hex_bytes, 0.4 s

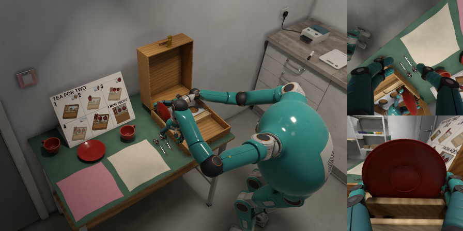R 8 1358 1385, -79 19 -58, -60 -8 80, 126, tips 0 -83 141, 12 81 142, -12 79 143. L 55 1232 1084, -10 99 6, -99 -11 4, 45, tips 0 31 146, 12 -30 147, -12 -30 147. Base. Camera 1446, 4 70 71, 100 -5 0

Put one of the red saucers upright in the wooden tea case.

7877F781B800800800000800800800800800800800800800800800800800800800A53800800800800800800800800800800800800
